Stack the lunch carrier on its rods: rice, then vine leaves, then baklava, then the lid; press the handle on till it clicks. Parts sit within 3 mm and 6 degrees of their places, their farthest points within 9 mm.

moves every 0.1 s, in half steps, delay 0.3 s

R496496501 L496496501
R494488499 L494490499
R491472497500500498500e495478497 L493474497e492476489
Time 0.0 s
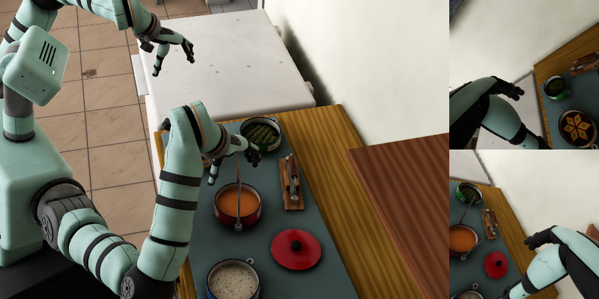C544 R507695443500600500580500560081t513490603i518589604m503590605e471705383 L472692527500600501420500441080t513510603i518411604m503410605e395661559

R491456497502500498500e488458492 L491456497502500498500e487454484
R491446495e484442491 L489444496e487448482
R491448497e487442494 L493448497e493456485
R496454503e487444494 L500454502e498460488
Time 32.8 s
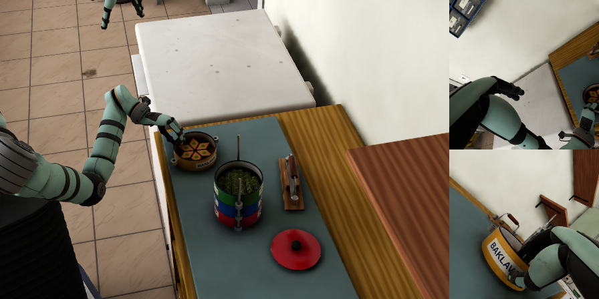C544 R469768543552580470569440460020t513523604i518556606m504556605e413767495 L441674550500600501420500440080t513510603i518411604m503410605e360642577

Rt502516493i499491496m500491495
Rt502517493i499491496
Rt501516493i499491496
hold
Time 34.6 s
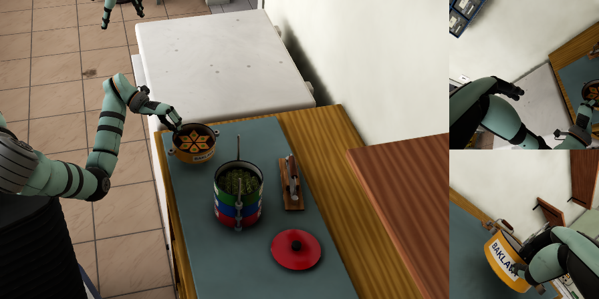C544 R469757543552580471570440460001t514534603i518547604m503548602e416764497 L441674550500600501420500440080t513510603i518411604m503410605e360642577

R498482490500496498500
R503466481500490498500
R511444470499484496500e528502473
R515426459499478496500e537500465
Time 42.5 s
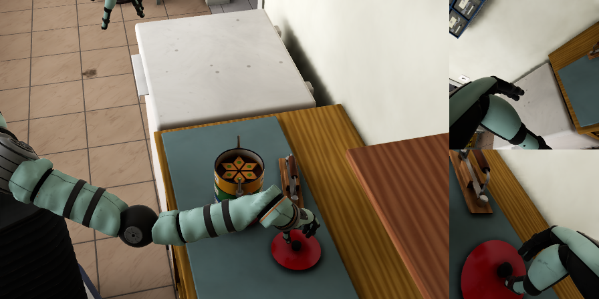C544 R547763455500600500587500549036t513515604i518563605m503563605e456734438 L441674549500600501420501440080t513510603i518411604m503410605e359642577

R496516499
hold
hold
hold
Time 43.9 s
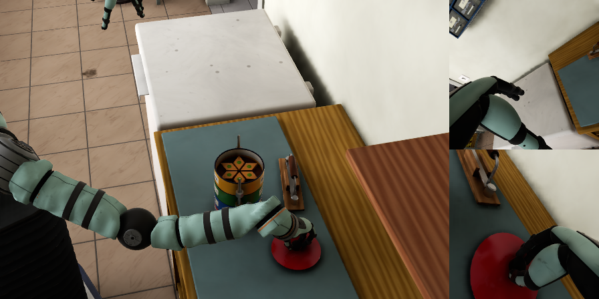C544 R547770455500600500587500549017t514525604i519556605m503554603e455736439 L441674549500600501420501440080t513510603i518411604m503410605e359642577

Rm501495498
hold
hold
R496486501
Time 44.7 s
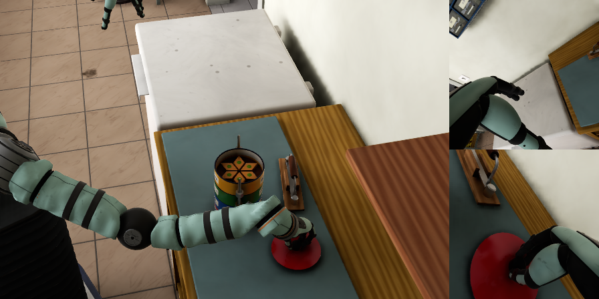C544 R547769455500600500587500549016t513525605i519555605m503554603e455735439 L441674549500600501420500440080t513510603i518411604m503410605e359642577

R496468501
R496482501
R496492501
hold
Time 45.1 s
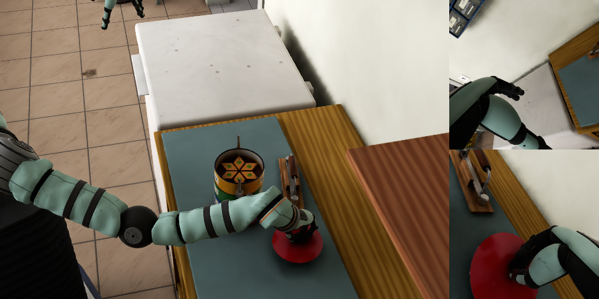C544 R547761455500600500587500549016t513525605i519555605m503554603e456733438 L441674549500600501420501440080t513510603i518411604m503410605e359642577

hold
R495478505500502500500
R496458511
R497434519498502500500
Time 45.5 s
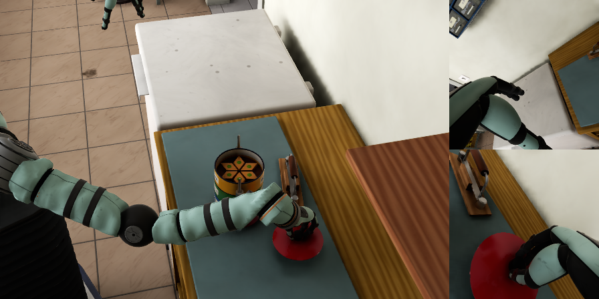C544 R547760455500600500587500549016t513525605i519555605m503554603e457732438 L441674549500600501420500440080t513510603i518411604m503410605e359642577

R497414527498504500500
R491402532500506500500
R484398535500506502500
R470404540500506502500
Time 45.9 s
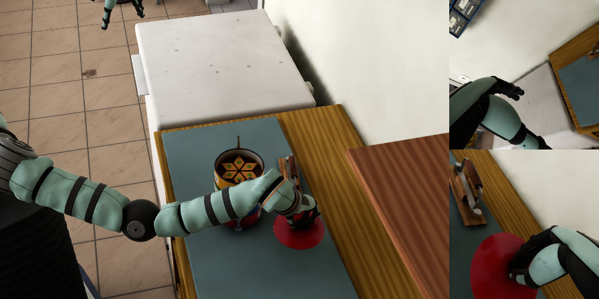C544 R547748459499600500588501547016t513525605i519555605m503554603e459727440 L441674549500600501420501440080t513510603i518411604m503410605e359642577

R457412546
R443424548500504502500
R432434550500506502500
R420450553500506502500
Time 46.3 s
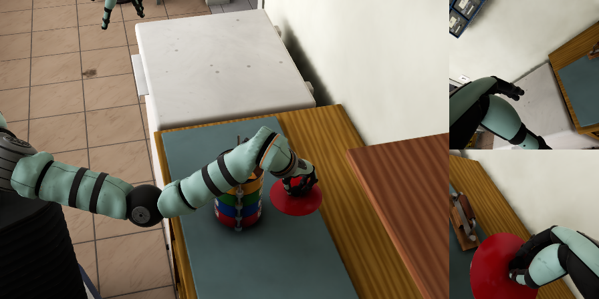C544 R540726469499600500590502543016t513525605i519555605m503554603e461722444 L441674549500600501420500440080t513510603i518411604m503410605e359642577

R414466552500506502500
R411478548500504502500
R414488543501504504500e493506471
R434502532e492500467
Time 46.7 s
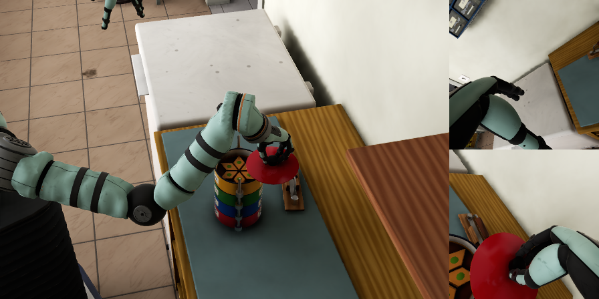C544 R526717478498600499592502539016t512525605i519555605m503554603e460725445 L441674550500600501420500440080t513510603i518411604m503410605e359642577

R459512519
R479508510
hold
hold
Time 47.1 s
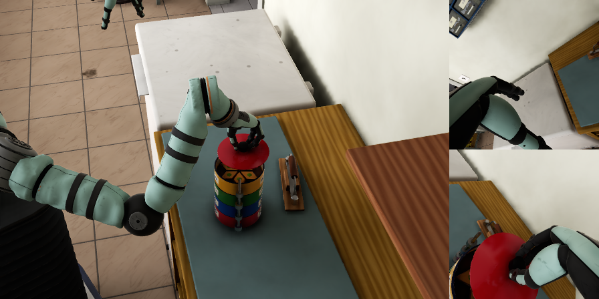C544 R512717486498600499593502537016t512525605i519555605m503554603e459726439 L441674549500600501420501440080t513510603i518411604m503410605e359642577

hold
R496510501
R496528499
R496538499500502502500
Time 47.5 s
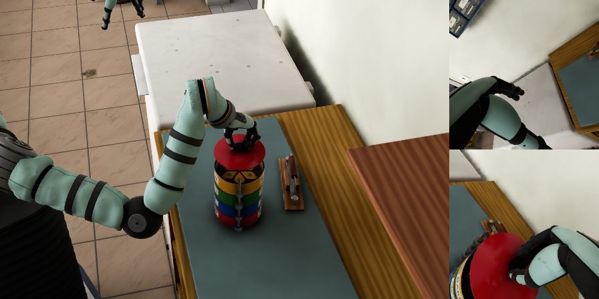C544 R512718486497600500593503537016t512525605i519555605m503554603e459726439 L441674550500600501420500440080t513510603i518411604m503410605e359642577

R496538501
R496530503500500500500e490532510
R496520501
hold
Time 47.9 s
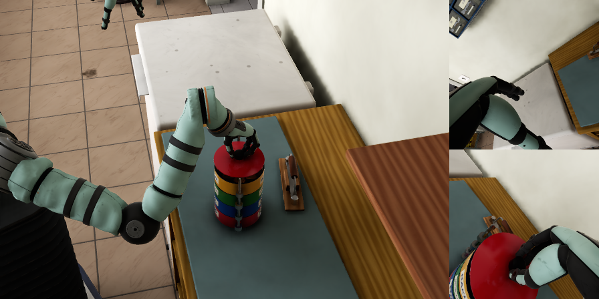C544 R511727486496600500593504536016t512525605i519555605m503554603e456732438 L441674549500600501420500440080t513510603i518411604m503410605e359642577

hold
R496498501
hold
hold
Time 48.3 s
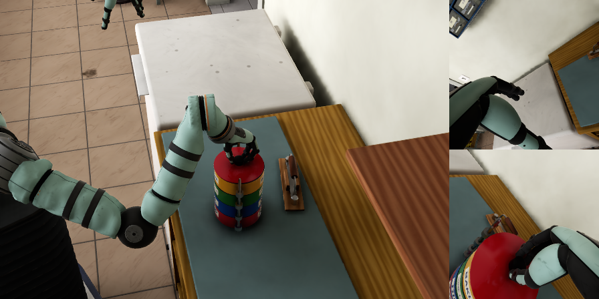C544 R511729486496600500593504536016t512525605i519555605m503554603e455735439 L441674549500600501420501440080t513510603i518411604m503410605e359642577

Re500478467
Re501448435
Re498430431
Re493426438
Re491422447
Re491420459
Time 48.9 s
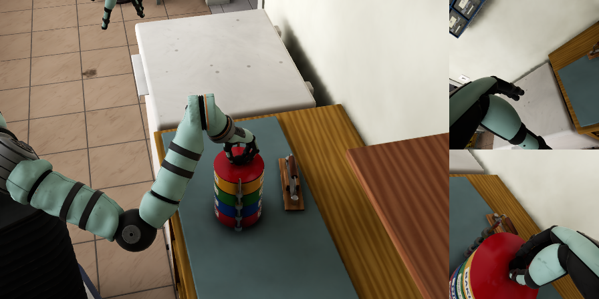C544 R511729486496600499593504536016t512525605i519555605m503554603e455726428 L441674549500600501420501440080t513510603i518411604m503410605e360642577

Re488424468
Re488426476
R498498498e492450487
Re495480493
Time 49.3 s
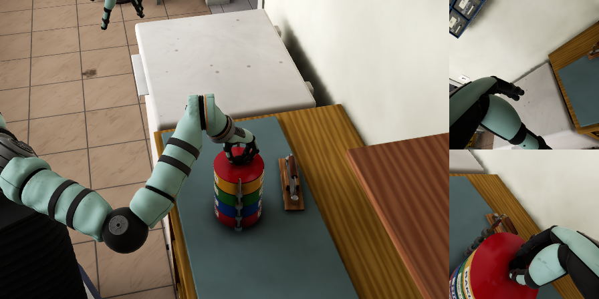C544 R511729486496600499593504536016t512525605i519555605m503554603e453708419 L441674549500600501420501440080t513510603i518411604m503410605e360642577

hold
hold
hold
Rt500509498i499496499m500496499
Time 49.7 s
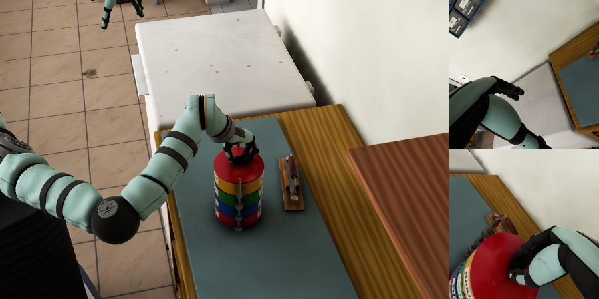C544 R511729486496600500593504537016t512525605i519555605m503554603e452701417 L441674550500600501420500440080t513510603i518411604m503410605e360642577

R496496501t500502500i500499500m500499500
Rt500499500i500501500m500501500
R498496500t500499500i500501500m500501500
Rt500498500i500502500m500502500
Rt500498500i500503500m500503500
Rt500493499i500505500m500506500
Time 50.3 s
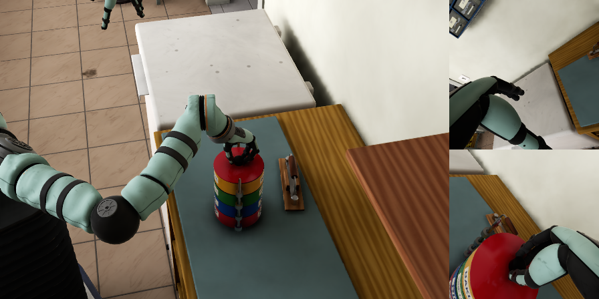C544 R511729486496600500593504536020t512523605i519556605m503555603e452701417 L441674549500600501420500440080t513510603i518411604m503410605e360642577

R496492501i499504500m500505501
R496480501t501496500
R500468502m500501501
R523468516500506498500m500500501
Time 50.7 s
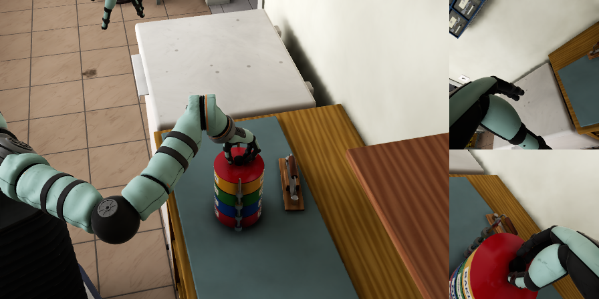C544 R511729486496600500593504537030t512518604i519561605m503560603e452701417 L441674549500600501420501440080t513510603i518411604m503410605e360642577

R549478534500512498500m500500501
R565498548500516498500
R574518554499518496500
R576530554499518494500
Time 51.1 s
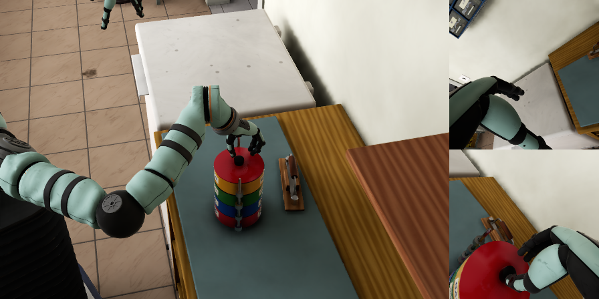C544 R519723491496600500595504531032t513517605i518561605m503561605e456702424 L441674549500600501420501440080t513510603i518411604m503410605e360642577

R572540550499520494500
R567550545499520494500
R560558542499520494500
R551566536501518496500
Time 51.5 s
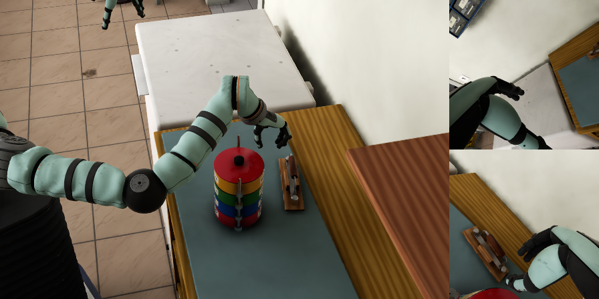C544 R536732502497600500599503517032t513517605i518561605m503561605e463707445 L441674550500600501420501440080t513510603i518411604m503410605e359642577

R539568528501516496500
R523556518499510494500
R510538508499504496500
R500518500
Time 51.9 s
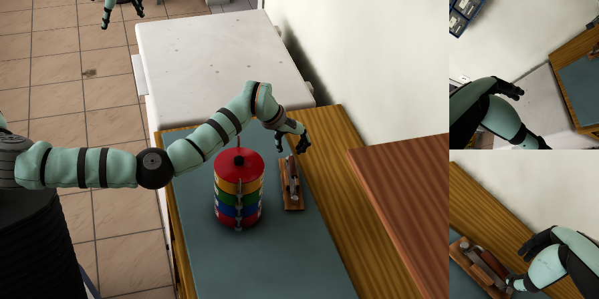C544 R546745509498600500600502505032t513517605i518561605m503561605e464711463 L441674550500600501420501440080t513510603i518411604m503410605e359642577

R496502499
hold
hold
R496506501500500498500
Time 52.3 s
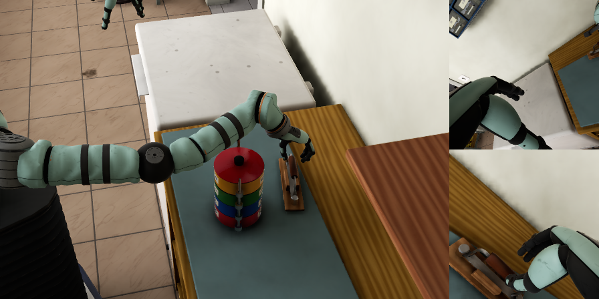C544 R548750510499600500600501503032t513517605i518561605m503561605e464713466 L441674549500600501420501440080t513510603i518411604m503410605e359642577

R496516501
R494524501
R494528499
R496524499
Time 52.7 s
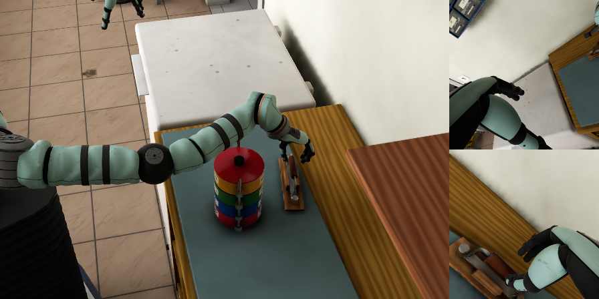C544 R548753510500600500600500503032t513517605i518561605m503561605e464714466 L441674550500600501420500440080t513510603i518411604m503410605e359642577

R496516499
R496508499
hold
hold
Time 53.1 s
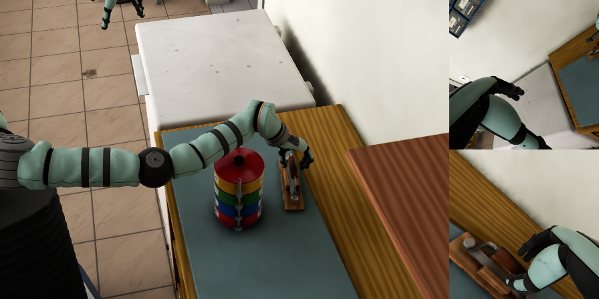C544 R548758510500600500600500504032t513517605i518561605m503561605e463717466 L441674549500600501420501440080t513510603i518411604m503410605e359642577

hold
hold
hold
R494494499
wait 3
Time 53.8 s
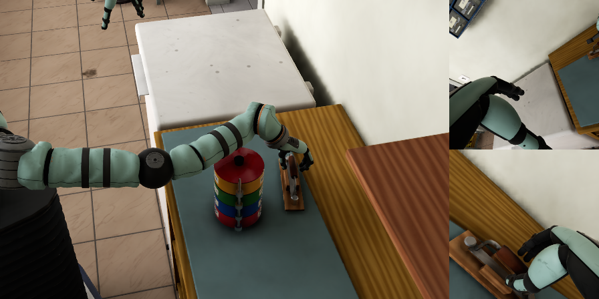C544 R548759510500600500600500503032t513517605i518561605m503561605e463717466 L441674549500600501420500440080t513510603i518411604m503410605e359642577

Rt501511500i500495501m500494501
Rt502518497i500489497m500489496
Rt502518496i500489497m500489496
Rt502518495i500489497m501489496
Rt502519493i500489496m501490495
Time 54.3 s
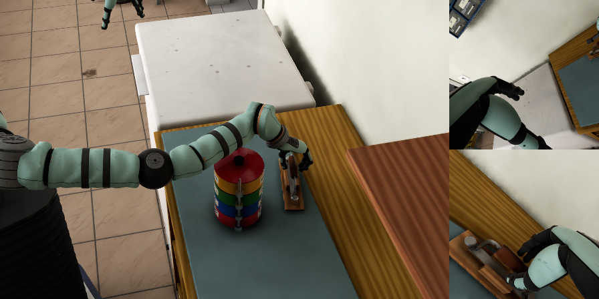C544 R548759510500600500600500503018t514525605i518556605m503556605e463717466 L441674549500600501420501440080t513510603i518411604m503410605e359642577

Rt501519493m501490495
Rm500490495
hold
hold
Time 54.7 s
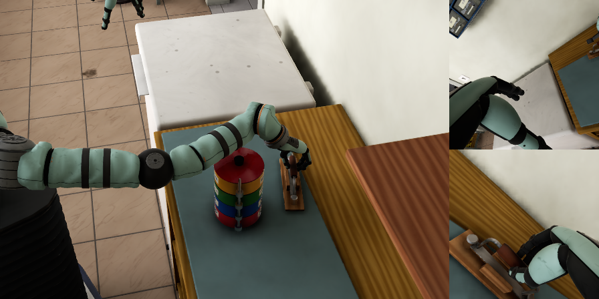C544 R548759510500600500600500503012t515527604i519553603m504552603e463717466 L441674549500600501420500440080t513510603i518411604m503410605e359642577

hold
R494484499
R494470499
R496454499
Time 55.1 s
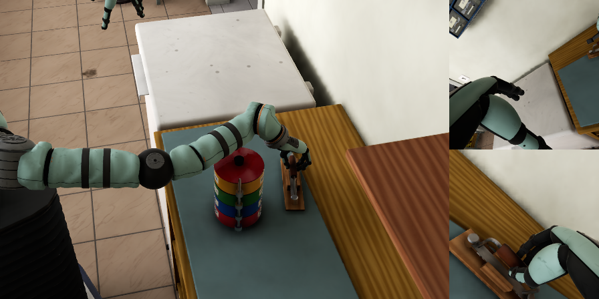C544 R548759510500600500600500503012t515527605i519553603m503552603e463717466 L441674549500600501420500440080t513510603i518411604m503410605e359642577

R496444499
R494450501
R494464501
R496478501
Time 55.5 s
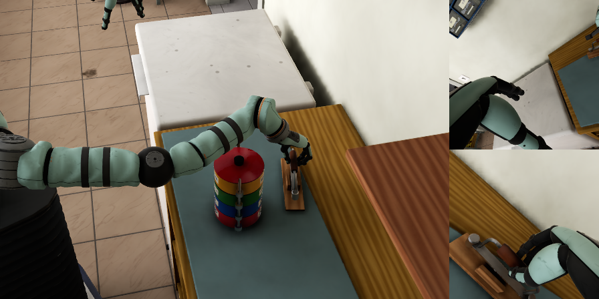C544 R548751510500600500600500504012t515527605i519553603m503552603e464714465 L441674549500600501420500440080t513510603i518411604m503410605e359642577

hold
hold
R494496499
hold
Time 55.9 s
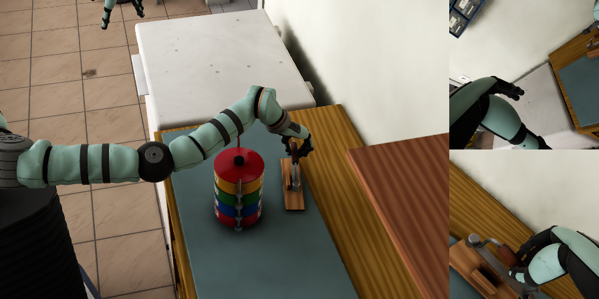C544 R548746510500600500600500503012t515527605i519553603m503552603e464712466 L441674549500600501420500440080t513510603i518411604m503410605e359642577

hold
R492482491
R489466482
R480446469500500502500e502478467
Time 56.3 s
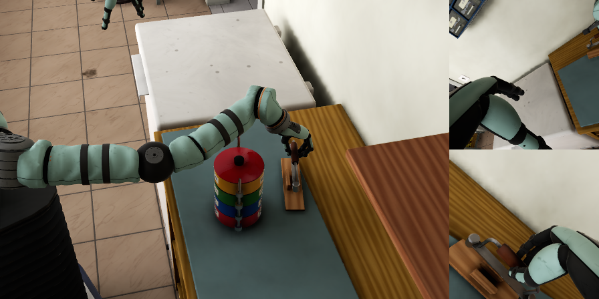C544 R548746510500600500600500504012t515527605i519553603m503552603e464712465 L441674549500600501420501440080t513510603i518411604m503410605e359642577

R470428458501498504500
R460420454501498504500
R451420452501500504500
R445422455501500504500
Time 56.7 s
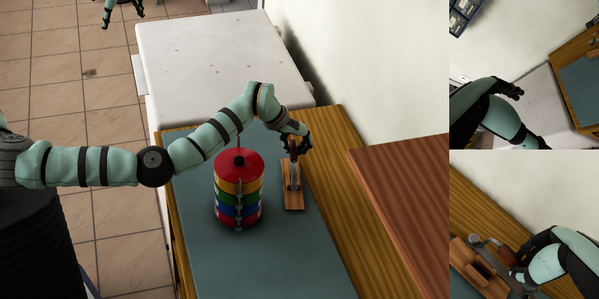C544 R545736503499600500600501504012t515527605i519553603m503552603e464708457 L441674549500600501420500440080t513510603i518411604m503410605e359641577

R438426460501498506500
R429430464501498506500
R421436467501498506500
R418444472
